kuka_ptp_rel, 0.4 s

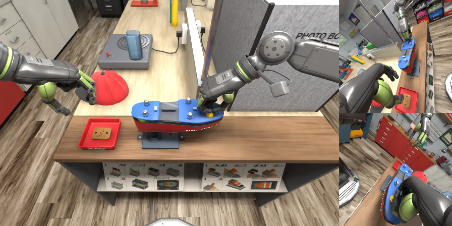R joints 97 52 -96 107 118 -59 -42, 421 -122 1006, 0 0 -100, 0 100 0, 0, tips 18 38 107, 19 51 108, 7 44 74, -10 40 66, -22 39 59. L joints 109 78 -89 127 105 -65 1, 375 223 1090, 1 -3 -100, -64 76 -3, 44, tips 15 -18 124, 24 -76 126, 6 -77 125, -10 -40 66, -22 -39 59. Torso joints 422. Base. Head 0 50. Camera 99 1 1387, 64 0 -77, 0 -100 0

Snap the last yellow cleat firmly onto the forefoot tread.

R: PTP_REL {A1 -1.98, A2 -0.09, A3 -0.46, A4 -0.24, A5 -1.23, A6 1.35, A7 -0.87}
R: SET_thumb({thumb_x 3.8, thumb_y 21.3, thumb_z -16.8})
R: SET_index({index_x 5.4, index_y -20.7, index_z -17.4})
R: SET_middle({middle_x 0.1, middle_y -0.1, middle_z -3.2})
R: SET_ring({ring_x 0.0, ring_y 0.1, ring_z -3.0})
R: SET_little({little_x 0.3, little_y 0.1, little_z -1.5})
L: PTP_REL {A1 -0.08, A2 -0.23, A3 -0.07, A4 -0.27, A5 -0.03, A6 0.03, A7 -0.06}
L: GRIP(44.0)
